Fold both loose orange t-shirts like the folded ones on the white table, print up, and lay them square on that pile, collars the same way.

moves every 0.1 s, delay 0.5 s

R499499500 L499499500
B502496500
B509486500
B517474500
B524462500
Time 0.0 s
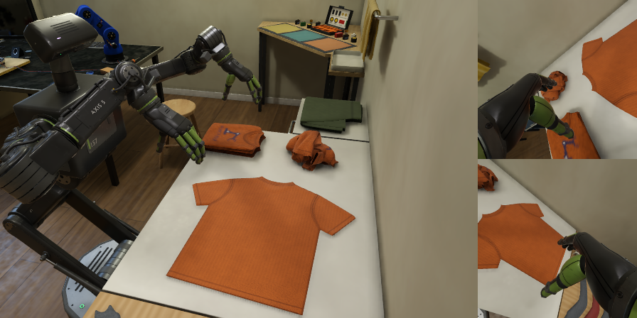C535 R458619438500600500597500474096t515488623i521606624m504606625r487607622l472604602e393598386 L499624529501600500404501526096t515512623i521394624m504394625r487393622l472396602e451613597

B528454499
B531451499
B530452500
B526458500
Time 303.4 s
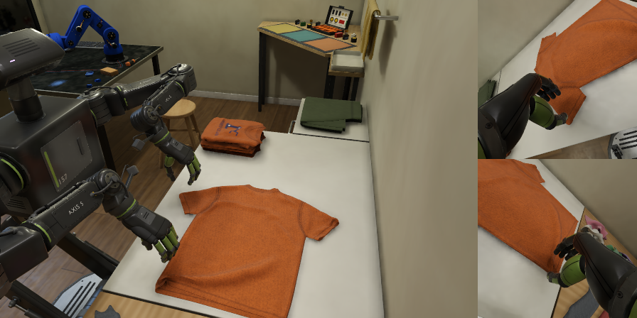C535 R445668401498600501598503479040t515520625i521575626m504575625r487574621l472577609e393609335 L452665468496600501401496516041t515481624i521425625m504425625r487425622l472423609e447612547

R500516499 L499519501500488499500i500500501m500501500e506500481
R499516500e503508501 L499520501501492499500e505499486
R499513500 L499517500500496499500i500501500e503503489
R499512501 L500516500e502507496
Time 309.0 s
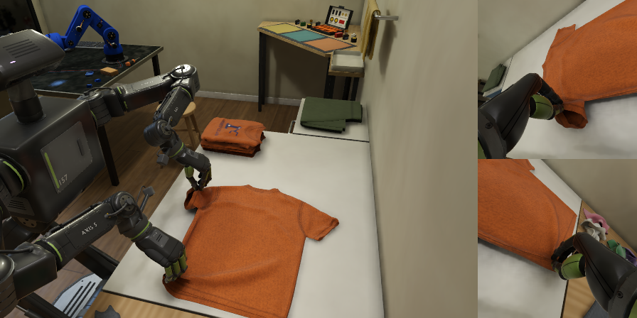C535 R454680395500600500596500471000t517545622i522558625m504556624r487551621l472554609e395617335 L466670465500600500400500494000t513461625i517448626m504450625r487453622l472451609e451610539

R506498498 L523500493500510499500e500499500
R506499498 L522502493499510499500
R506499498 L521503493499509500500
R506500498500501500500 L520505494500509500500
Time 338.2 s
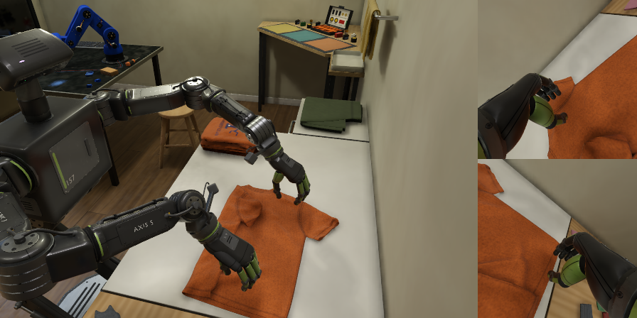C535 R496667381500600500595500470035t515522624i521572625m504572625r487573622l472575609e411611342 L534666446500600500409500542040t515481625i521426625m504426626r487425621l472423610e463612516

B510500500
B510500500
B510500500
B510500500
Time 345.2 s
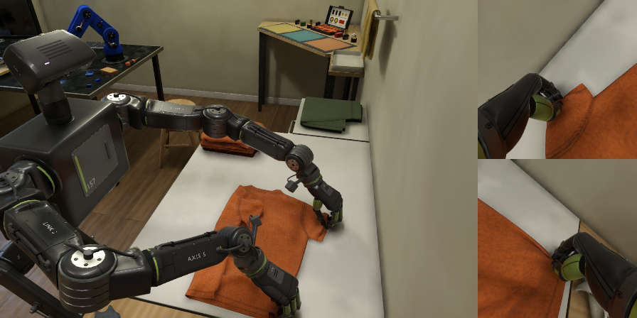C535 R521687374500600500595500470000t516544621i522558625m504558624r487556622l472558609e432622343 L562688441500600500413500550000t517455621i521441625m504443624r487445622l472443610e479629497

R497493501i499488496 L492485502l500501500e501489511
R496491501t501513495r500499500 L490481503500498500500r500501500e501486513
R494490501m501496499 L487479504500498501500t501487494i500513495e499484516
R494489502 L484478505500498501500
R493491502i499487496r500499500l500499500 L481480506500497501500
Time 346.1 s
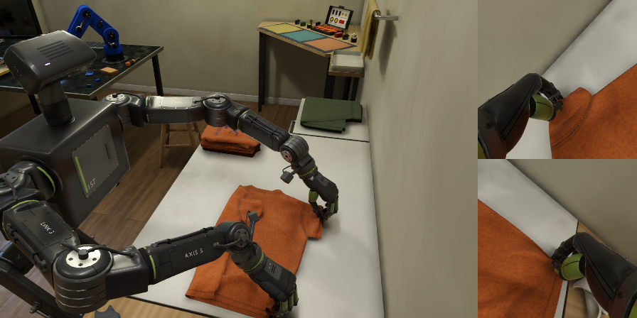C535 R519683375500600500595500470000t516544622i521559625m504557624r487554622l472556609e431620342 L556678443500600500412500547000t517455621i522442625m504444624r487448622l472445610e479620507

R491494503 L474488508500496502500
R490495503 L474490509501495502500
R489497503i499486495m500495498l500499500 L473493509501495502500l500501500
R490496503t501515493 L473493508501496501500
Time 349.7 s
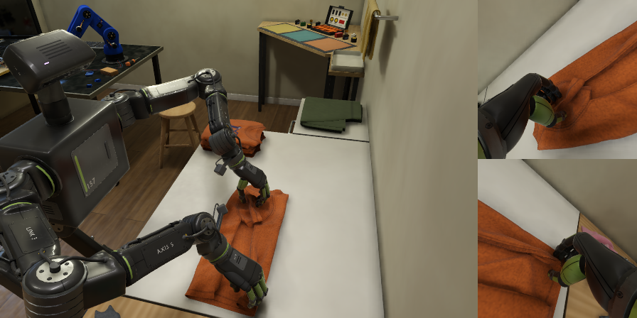C535 R500683381500600500595500470031t515524624i521569625m504569625r487570621l473571610e423619335 L506680459493600502402493520030t515476625i521431625m504431626r487431622l473430609e470613537

R491496503 L487497503
R492493503 L489494504
R492489502 L491490503
R494484502 L492485502
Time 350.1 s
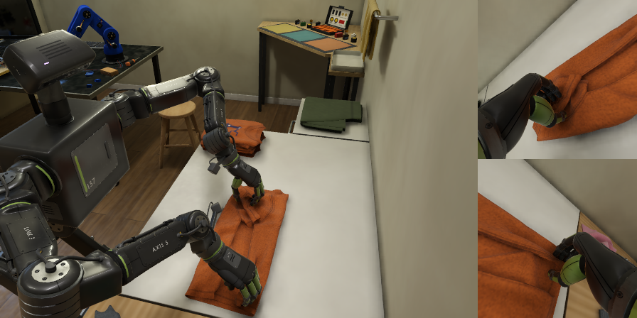C535 R496683382500600500595500470030t515524624i521569625m504569625r487570622l473572610e422618334 L502680460493600501402493520030t515476625i521431625m504431626r487431622l473429609e469612539

R496480501 L493482502
R497477501e498486500 L494479501
R497475500 L496477501
R499476500 L498479501e497488501
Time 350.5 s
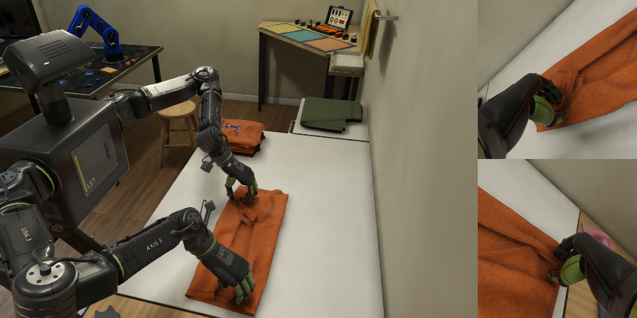C535 R492682383500600500595500470030t515524624i521569625m504569625r487570622l473572610e421618333 L497679462493600501402493520030t515476625i521431625m504431626r487431622l473429609e468612541

R499481500 L499483500
R500489500 L499491499
L499497500
hold
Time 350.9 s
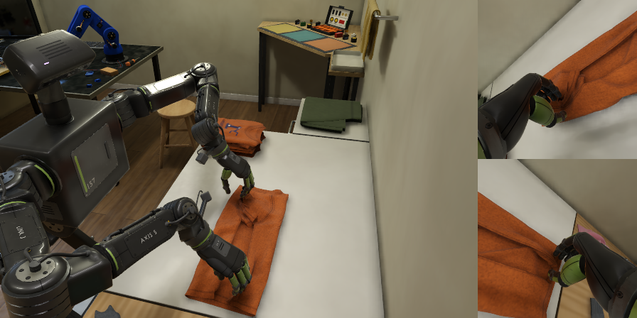C535 R490675384500600500595500470030t515524624i521569625m504569625r487570622l473572610e419614332 L494672462493600501402493520030t515476625i521431625m504431626r487431622l473429609e467609543

hold
R497499500500498500500 L504499498500502498500
R495499500500495500500m500501500r500501500 L510499495499504497500
R493498500501492500500 L516501492498506496500
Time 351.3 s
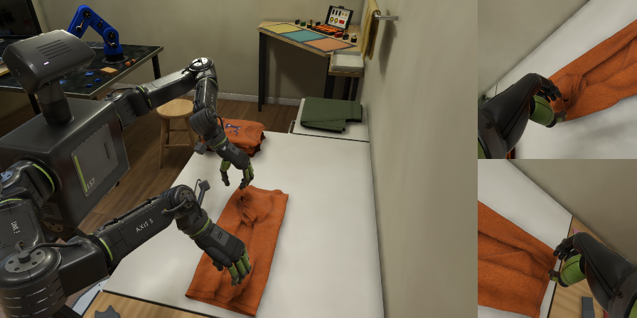C535 R490667384500600500595500470030t515524624i521569625m504569625r487570622l473572610e418610332 L494666463493600501402493520030t515476625i521431625m504431626r487431622l473429609e466606543

R492498500501490500500t500499500i500501500l500501500 L521502490498507494500
R490498500500488500500r500501500 L525504487497509492500
R489498499500486500500i500502500m500501500r500501500l500502500 L527506486497511491500
R489498499500485500500t500499500i500501500 L527508485497511491500e505507494
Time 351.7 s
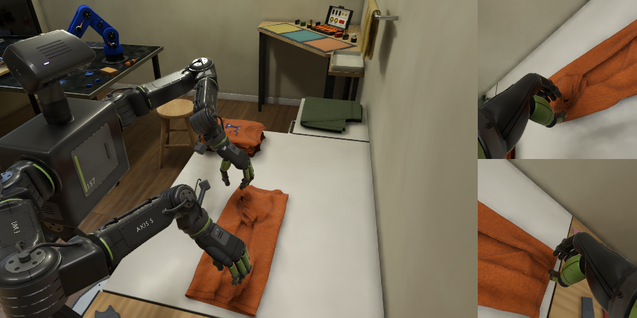C535 R490667384500600500596500471030t515524624i521569625m504569625r487570622l473572610e418610332 L495665462494600501402494521030t515476625i521431625m504431626r487431622l473429609e466606543

R490498500500485500500t500498500i500501500m500501500r500501500 L527510484497510492500
R490499500500485500500m500501500 L527512482497507495500
R491499500500486500500i500501500m500501500r500501500l500501500 L526516482
R491499500501486500500 L517517486
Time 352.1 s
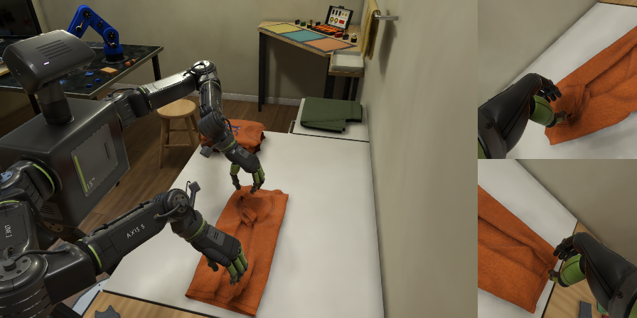C535 R486666384500600500599500488032t515523624i521570625m504570625r487571622l473573610e412610327 L505667457504600498406504534030t515476625i521431625m504431626r487431622l473429609e467609542

R491499500501485500500t500499500i500501500m500501500r500501500l500501500 L506519492
R491499500500485500500 L499517497
R492498501500486500500t500499500i500501500m500501500r500502500l500501500 L496513500500499499500e502506496
R493499501500486500500m500501500 L490507501e500503500
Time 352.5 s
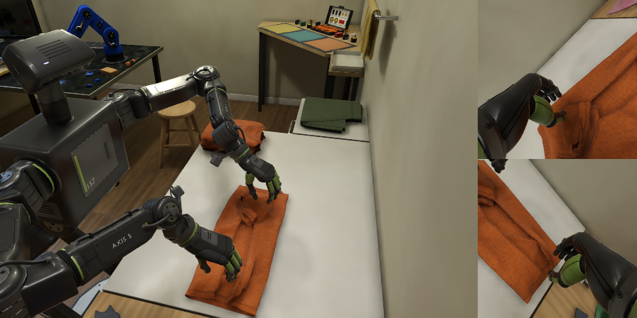C535 R483666384500600500600500507034t515522624i521571625m504571625r487572622l473574610e407611325 L516671451512599494411513544030t515476625i521431625m504431626r487431622l473429609e470612538

R494499501500485500500t500499500i500501500m500501500l500501500 L484502500e499501502
R494500501500485500500 L481499499
R494500501500485500500t500499500i500501500m500501500l500501500 L481498499
R494501501500485500500e499500500 L481499500
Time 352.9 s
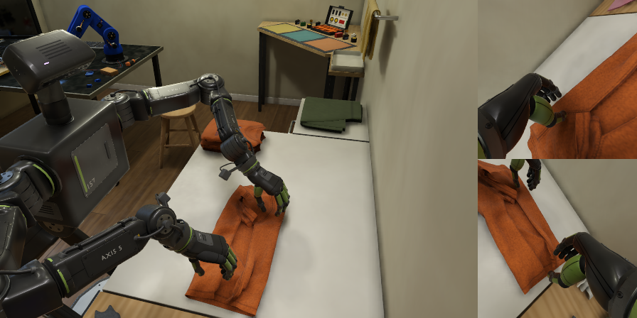C535 R479666384500600500596500529036t515521624i521572625m504572625r487573622l473575610e402612322 L521679446512599494412513545030t515476625i521431625m504431626r487431622l473429609e473617533

R494501501500485500500t500499500i500501500m500501500r500501500l500501500 L481499500500501500500
R495501501500486500500 L480498499500503500500
R495502501500486500500t500499500i500501500m500501500l500501500 L480498499500504500500
R495503502500485500500 L481497499500504500500
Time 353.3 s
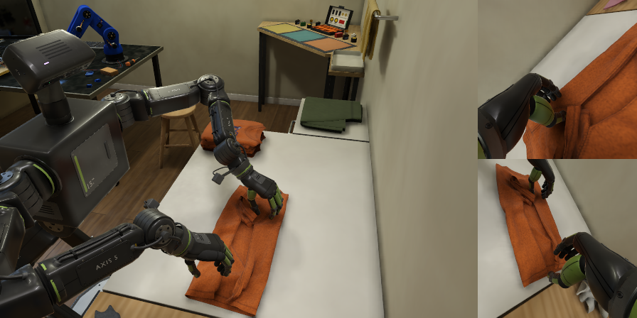C535 R477666384500600500587500549038t515520624i521573625m504574625r487574622l473576610e400613321 L515681446513599494411514544030t515476625i521431625m504431626r487431622l473429609e473617533

R495504502500485500500t500499500r500501500l500501500 L481497499500505501500
R495504501500485500500 L481497500500505501500e498496503
R495504501500485500500t500499500i500501500m500501500l500501500 L482496500500504500500r500499500l500499500
R496504501500485500500 L488495499500505500500
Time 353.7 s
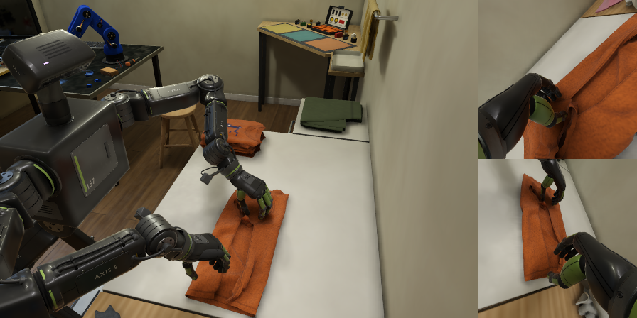C535 R475667384500600500574500567040t515520624i521574625m504575625r487575622l473577610e399614321 L507681446513599494412514546030t515476625i521431625m504431626r487431622l473429609e472618535

R496505501500486501500t500499500 L495493497501506501500i500499500m500499500
R497504501500487500500 L498489495501508502500
R498504501500489500500 L498486493502510502500t500501500i500499500r500499500l500499500
R498502501500491500500 L497484491502513502500
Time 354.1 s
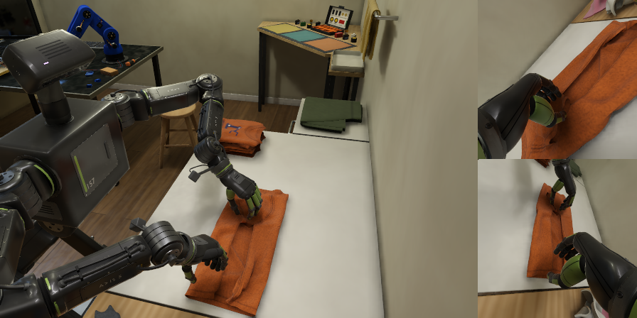C535 R473669385500600500558500582041t515519624i521575625m504575625r487576622l472578610e400616321 L499680445512599493415514552030t515476625i521431625m504431626r487431622l473429609e471617537

R498501501500494500500 L497484488502514503500
R499500501500497500500 L498489492501509502500
hold
R499499500 L499499501
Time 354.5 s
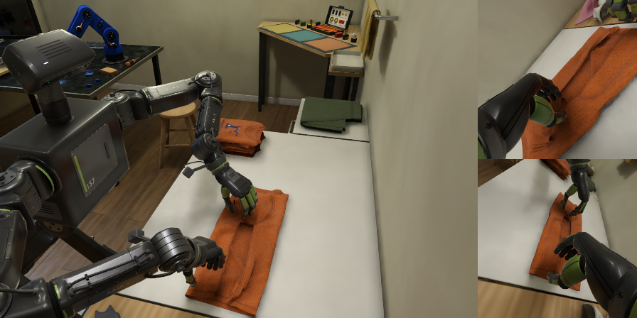C535 R472671385500600500539500592043t515518624i521576625m504576625r487576622l472578610e402619322 L496678444510599493420512559031t515476625i521430625m504430626r487430622l473428609e471615537

hold
L499499500i500499500m500499500
L500497496500502500500
L502496492500505500500t500501500r500499500l500499500e503495491
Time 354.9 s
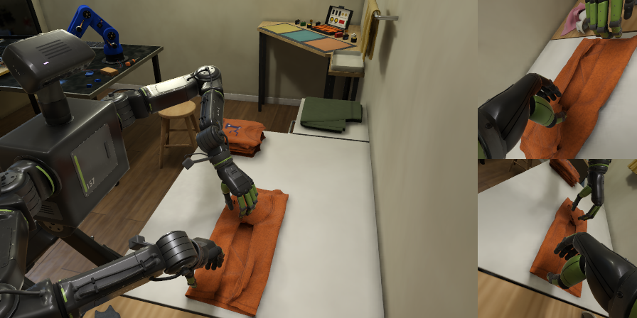C535 R472672385500600500530499595043t515518624i521576625m504576625r487576622l472578610e404620322 L495672440506600495431508572032t515477625i521430625m504430626r487429622l473427609e471610536

L503495486501508500500e505493486
L504494480501511500500t501502500i500499500m500499500l500498500e506491483
L504493475501513501500
L505493472501514501500i500499500m500499500r500499500
Re501496500 L505493470501515500500t500501500i500499500e506498485
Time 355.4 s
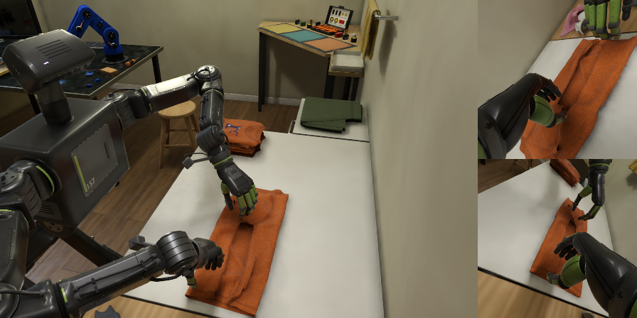C535 R471672385500600500530500595043t515518624i521576625m504576625r487576622l472578610e404620322 L495672439505600495432508573033t514477625i521429625m504429626r487429622l473427609e471610535

L504495470501516500500t500501500i500498500m500499500r500498500l500499500e508500472
L503496470501516501500i500499500
L502496469501516501500t500502500i500499500m500498500l500498500
L502499470501515500500t500501500i500499500
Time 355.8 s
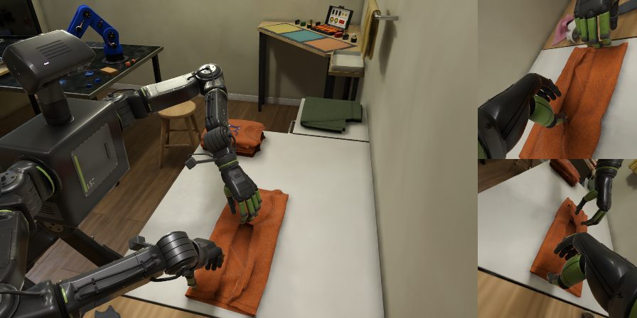C535 R471672385500600500530500595043t515518624i521576625m504576625r487576622l472578610e404620322 L497670431504600496444506583035t515479625i521428625m504428626r487428622l473425609e473606528

L502498469501515500500t500502500r500499500
L501498469501516500500t500501500i500499500
L501498468501516500500t500501500i500499500m501499500r500498500l500499500
L500500468500516500500t500501500
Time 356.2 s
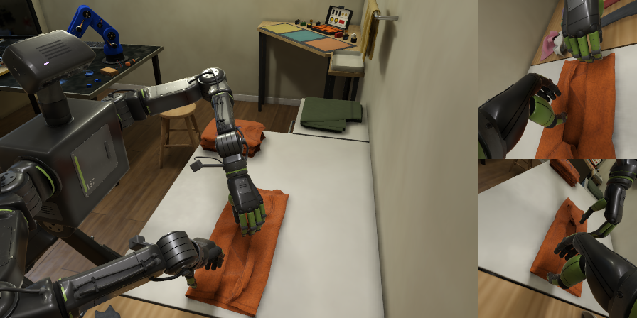C535 R471672385500600500530500595043t515518624i521576625m504576625r487576622l472578610e404619322 L499668418502600497464503593038t515479625i521426625m504427626r487426622l473424609e477606516

L500501468500516500500i500499500m500499500l500499500e496514459
L500505468500515500500e493512454
L499509467499515499500t500501500i500499500m500499500l500499500
L497512470499514499500
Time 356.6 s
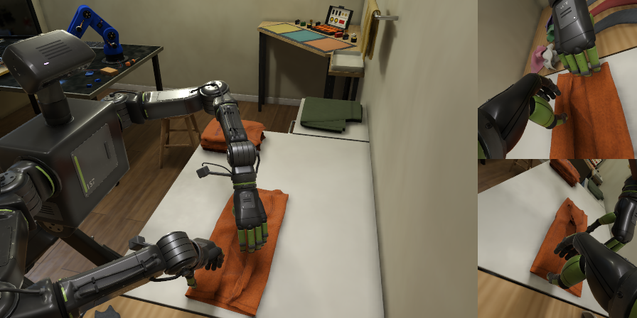C535 R471672385500600500530500595043t515518624i521576625m504576625r487576622l472578610e404619322 L500667404500600499487501599041t515481625i521426625m503426626r487425622l473423609e479612501

L498510474499512499500
L499508481500509499500
L498506487500506500500
hold
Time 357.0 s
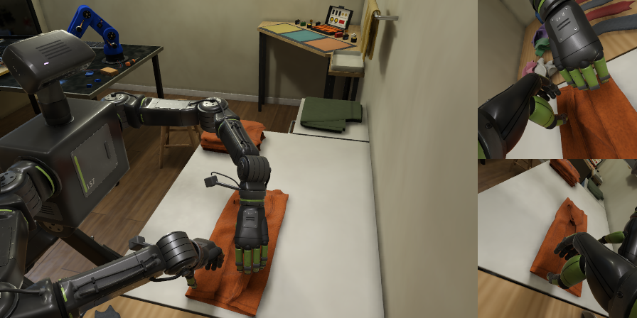C535 R471672385500600500530500595043t515518624i521576625m504576625r487576622l472578610e404619322 L500669390499600500510500600042t515482625i521424625m504425626r487424622l473422609e477618483

L499500500500501499500
L500499502
hold
hold
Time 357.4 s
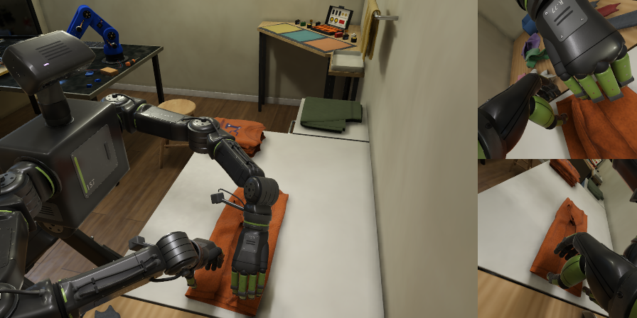C535 R471672385500600501530500595043t515518624i521576625m504576625r487576622l472578610e404619322 L499674377500600500529500596044t515482625i521424625m504424626r487424622l473421609e469624462

hold
hold
hold
L499499503
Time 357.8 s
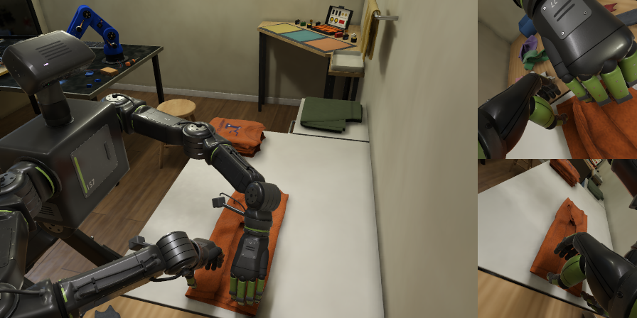C535 R471672385500600500530500595043t515518624i521576625m504576625r487576622l472578610e404619322 L499675376500600500530500595044t515482625i521424625m504424626r487424622l473421609e469624461

hold
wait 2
R499502501 L499501501
R499506501 L499504501
R498510500501500500500 L499508500
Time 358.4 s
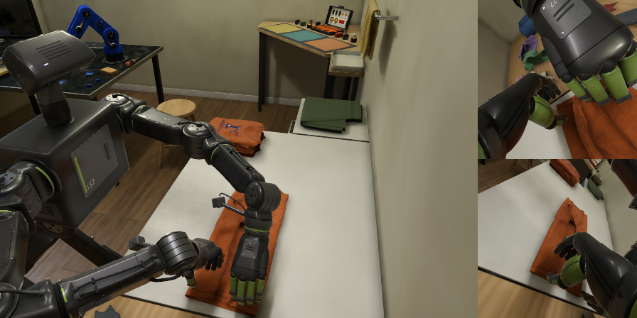C535 R471672385500600501530500595043t515518624i521576625m504576625r487576622l472578610e404619322 L499675376500600500530499595044t515482625i521424625m504424626r487424622l473421609e469624461

R498514500501500499500 L499512500501500500500
R498517499502500499500 L499515500
R498519499 L499516500501500499500
R498518499502500499500 L500515500501500499500
R498515500 L500513500
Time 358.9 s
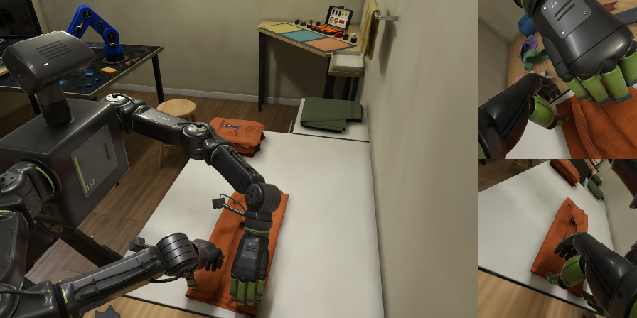C535 R471673385500600501530499595043t515518624i521576625m504576625r487576622l472578610e404619322 L499676376500600501530499595044t515482625i521424625m504424626r487424622l473421609e469625461

R498511500501500500500 L499509501
R498507501 L499506501501500499500
R499503502
L498500502500500500500
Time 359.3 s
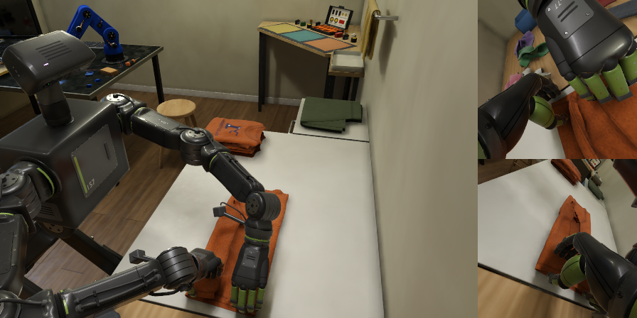C535 R471681384501600503530497595043t515518624i521576625m504576625r487576622l472578610e402623322 L499682376500600502530498595044t515482625i521424625m504424626r487424622l473421609e466628458

R499501501500500500500
hold
L499499501
Rm501501500
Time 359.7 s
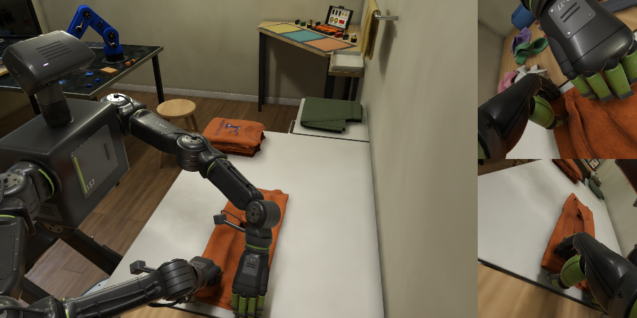C535 R471686384501600505530495595043t515518624i521576625m504576625r487576622l472578610e402626322 L500687375501600503530497595044t515482625i521424625m504424626r487424622l473421609e464630455

Ri499501501
L499500502
Rt501503500i500499500m500500501r500495500l500495500 L499501502t500496499i500502500m500502499r500506500l500506500
R499501502t501510499i500495499m500497500 L499501503t501488498i500506499m500504499
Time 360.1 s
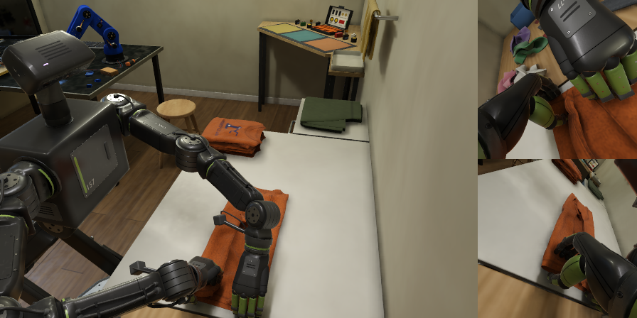C535 R471686384502600506530494595043t515518624i521576625m504576625r487576622l472578610e402626322 L500687375501600503530496595043t515482624i521424625m504424626r487424622l473421609e464630454

R500501503t500504500i500496499m500496500r500497500l500497500 L499500504t501480496i500510499m500506499
R500501504t500506500i500495500m500498500r500496500l500496500 L500500505t502475494i500512498m500507499r500502500l500502500
R500501503t501513497i500490498m500496499r500496500 L500500504t502479494i500511498m500507498r500503500l500504500
R499501503t502523493i500486497m500494498r500496500l500496500 L500499504t501487496i499509498m500507499r500505500l500506500
R499501503t502521493i499486497m500494499r500496500l500496500 L499499504t501492498i499507498m500506499r500506500l500506500
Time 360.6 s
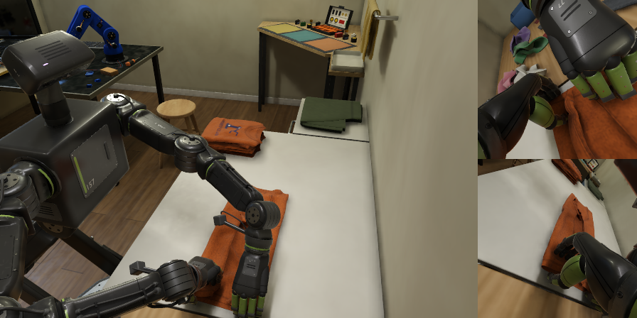C535 R471686384502600506530494595042t515518624i521575626m504576625r487575622l472577610e402626322 L500687375501600503530496595043t515482624i521424625m504424625r487425622l473423609e463630454

R500500504t501513496i500490498m500494499r500496500l500496500 L500499504t500494499m500505500r500506500l500505500
R500500504i500493499m500495500r500496500l500495500 L500499505t501492497i500508498m500505499l500504500
R500500503t501506498i500493498m500496500r500496500 L500498505t501492497i500509498m500505499r500504500l500503500
R500500504t501508497i499492498m500496500r500496500l500496500 L500499505t501491497i500510498m500505499l500503500
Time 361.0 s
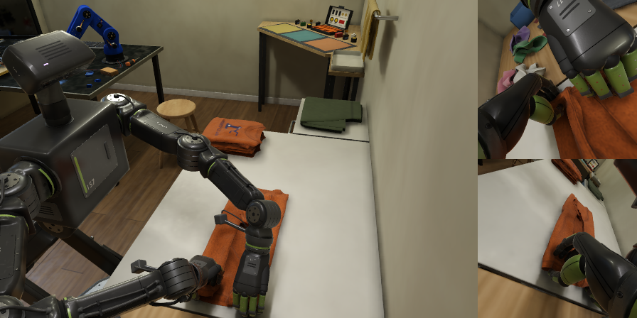C535 R471686385502600506530494595023t516531622i521567624m504570624r487569622l472571610e402627322 L500688377501600503530496595007t517457619i521437623m504433624r487431622l473429609e465631456

R500500504t501509497i499492498m500496500r500496500l500497500 L500499505t501490496m500505499
R500500504i500491498l500497500 L500499505t501489496i500511497m500506499r500502500l500502500
R500500504t501510496i500490497m500496499r500497500l500497500 L500499505t501488495m500506498r500503500l500502500
Rt501511496r500497500l500497500 Li500512496m500506498
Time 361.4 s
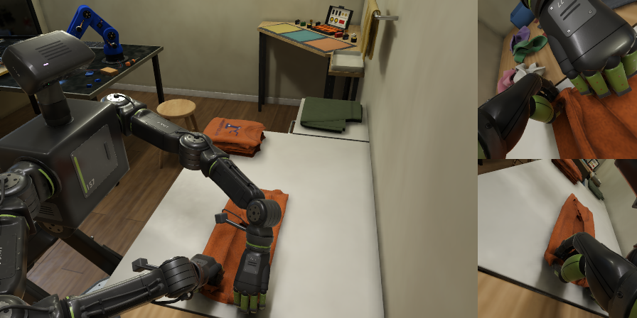C535 R471687386502600505530494595003t517544619i521559623m504564623r487564622l472566610e403627322 L500688378501600503530497595005t516457620i520437624m504437624r487437622l472435609e466631458

R499501503t501512496i499490497 Lt501487495m500506498r501503499l500502500
Rm500497500
Rt501513495i500488496m500496499r500498500l501498500 Li499513496m501506498
Ri500488496r500497500 Lm501507498l500501500
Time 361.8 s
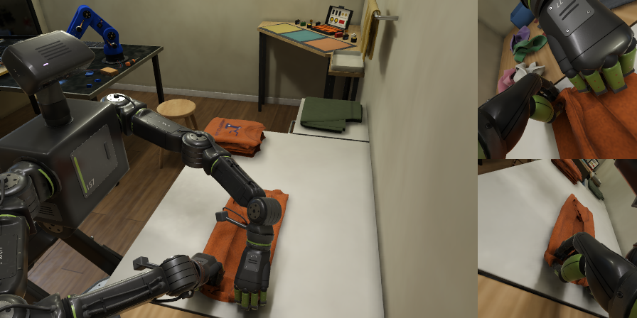C535 R472686387502600505530494595001t517543620i520558624m504561624r487560622l472562610e404627323 L501688379501600503530497595004t517457620i521438625m504438625r487440622l472438609e467631460

Ri500487496m500496499 Lt501486494
Rt501514495l500499500 Li499514495m500507497r500502500l500501500
Rt501514494i499487495m500496499 Lm500507497l500501500
Rt501516494i499487495m500495499r501498499l500498500
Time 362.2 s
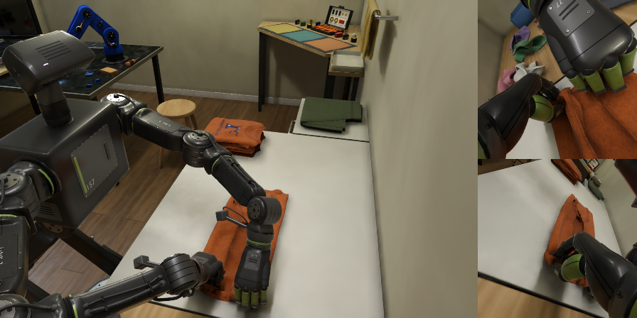C535 R472686388502600505530494595000t517544621i520558625m504559624r487558622l472559610e404627323 L501688380501600503530497595003t517456621i521438625m504439625r488442622l472441609e468631461

Rt501516493i499486495m500495498 L500500502
R499499502 L500497503
R500494504m501495498r500498500l500499500 L500491504
R501487507i498485494e504492501 L501485507t501485494e506489506
R502480510t501516493e504488501 L501479509
R502475512m500495498l500499500 L502475512r500502500l500501500
R503474515t501517493 L503474516i499515495m500507497
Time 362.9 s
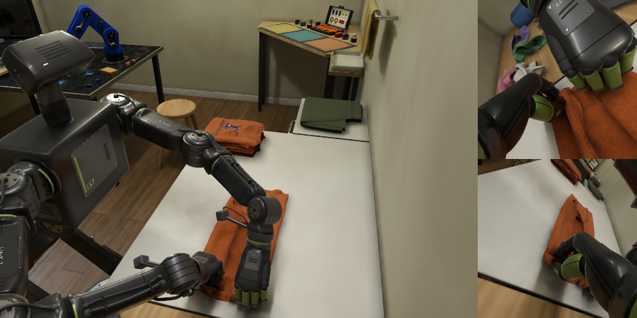C535 R472686388502600505530494595000t517544621i522558626m504557624r488554621l473555610e404626323 L501687380501600503530497595003t517457621i521438625m504440625r488443622l472442609e468631461

R505473518r500499500 L504473519
R506474521 L504474521t501485493m501508497
R506475523499500500500i499483494l500499500 L505475522t501484493i500515495m501508497
R506476525m500494498 L506477524
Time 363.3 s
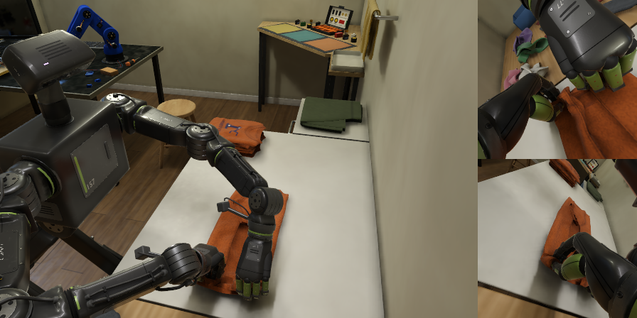C535 R473680390502600505530495595000t517544621i521558626m505557624r488553622l473555610e406623323 L502681382501600503530496595003t517457621i521438625m504440625r488443622l472442609e470627465

R507478526i500483494r500499500e520486514 L507479527l500501500
R508480528t502518492 L507480529r500502499
R508482530 L507482529499500501500i499515495
R508485531499500500500i498483493r500499500l500499500 L508485530e503491524
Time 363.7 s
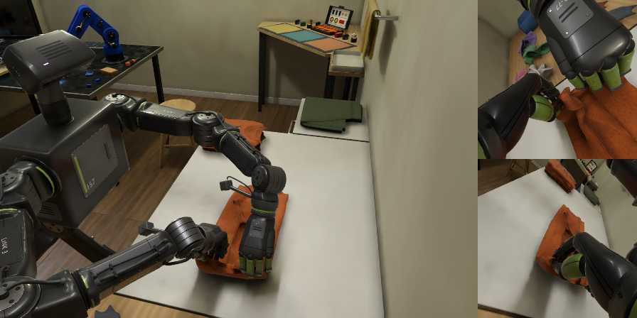C535 R475670398501600505530495595000t516544622i520559626m504557624r488552622l472554610e410619326 L504670390501600503530497595002t517457621i520438625m504440625r488444622l472443609e475622474

R508486531m501494497 L509486531e502493524
R508488532 L508487533t501483493e502496524
R509489533 L508490533m500508497e501498524
R509493534 L509493533499500500500i500516494e500499525
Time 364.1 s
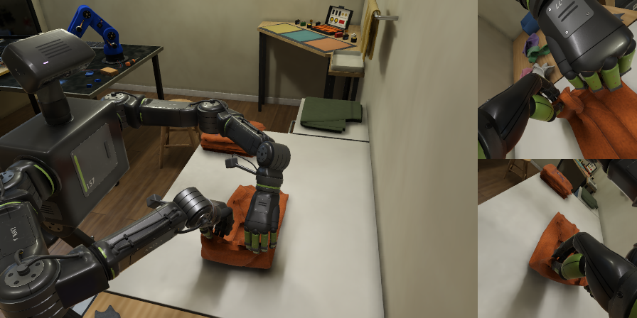C535 R478661409501600504530496595000t517544622i522558626m504556625r488551622l472553610e418613331 L507662401501600503530497595002t517457622i521439626m504440626r487445622l472444609e478618484

R509495533e520491527 L509495533m500509496r500502500l500501500
R508498532499500500500e519494527 L509498533
R508499532e518496527 L508499532t501482492
R508503532 L508503532
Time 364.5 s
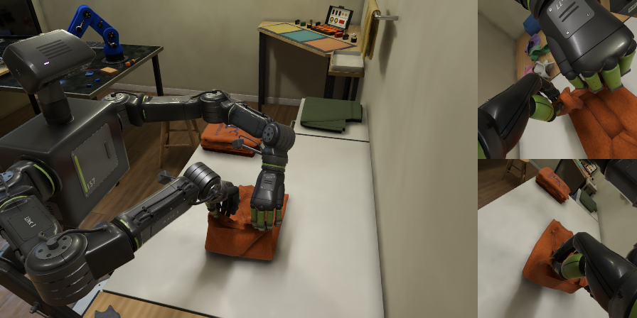C535 R482656422501600503530497595000t516544622i520558626m504556625r488550622l472552610e427609339 L511656414501600502530498595002t517457622i520439626m504440626r487445622l472444609e479615495

R508504531 L508505530
R507507529 L507507529
R507509527499500500500 L507509527499500500500i499517494
R506511526 L507511526
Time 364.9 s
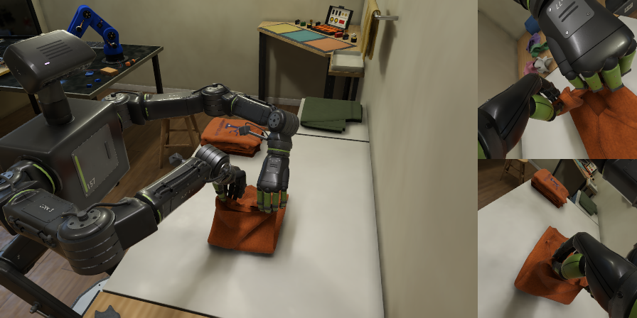C535 R487654438500600502530498595000t516544622i520558626m504556625r488550622l472552610e438606353 L516655430501600501530499595002t517457622i521439626m503441626r487446622l472445609e479615508

R506513524e510505525 L506513524
R505516522 L505514522
R505517520 L505517520
R504519517 L504518517
